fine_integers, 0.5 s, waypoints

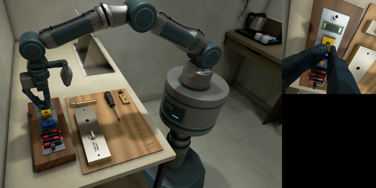R 735 -196 109, -1 0 -100, -98 21 1, 6. Base. Camera 881 483 658, -56 -58 -59, -77 63 11
73480,-19603,10869,19727,-24339,-36,650,0,0,0

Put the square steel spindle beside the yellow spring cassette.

73632,-19661,10241,19772,-24398,-30,0,2,7,1
